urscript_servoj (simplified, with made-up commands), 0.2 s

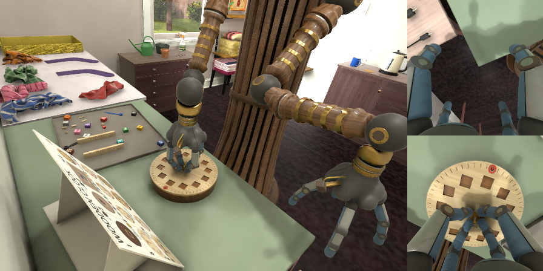R joints 6 24 -34 92 14 -111 148, 644 -42 61, 0 0 -100, -45 -89 0, 22, tips 0 -21 178, 21 -1 179, 1 21 179, -21 1 179. L joints -30 45 78 98 -45 -104 33, 629 439 106, 0 0 -100, 0 -100 0, 195, tips 0 110 179, 110 0 179, 0 -110 179, -110 0 179. Torso joints 432. Base. Camera 1187 285 603, -76 -37 -54, -50 86 10
right: servoj([0.1013, 0.4155, -0.5927, 1.6016, 0.2455, -1.9419, 2.5783])
right: rq_move(226)
right: set_thumb([0.000, -0.021, 0.178])
right: set_index([0.021, -0.001, 0.179])
right: set_middle([0.001, 0.021, 0.179])
right: set_ring([-0.021, 0.001, 0.179])
left: servoj([-0.5297, 0.7814, 1.3599, 1.7138, -0.7888, -1.8185, 0.5784])
left: rq_move(0)
left: set_thumb([0.000, 0.110, 0.179])
left: set_index([0.110, 0.000, 0.179])
left: set_middle([0.000, -0.110, 0.179])
left: set_ring([-0.110, 0.000, 0.179])
set_torso([0.432])
set_base([0.000, 0.000, 0.0000])

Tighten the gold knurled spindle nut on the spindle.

right: servoj([0.1745, 0.4404, -0.7023, 1.6009, 0.2982, -1.9329, 2.1934])
right: rq_move(213)
right: set_thumb([0.000, -0.026, 0.179])
right: set_index([0.026, -0.001, 0.178])
right: set_middle([0.001, 0.026, 0.178])
right: set_ring([-0.026, 0.001, 0.178])
set_base([0.000, 0.000, 0.0001])
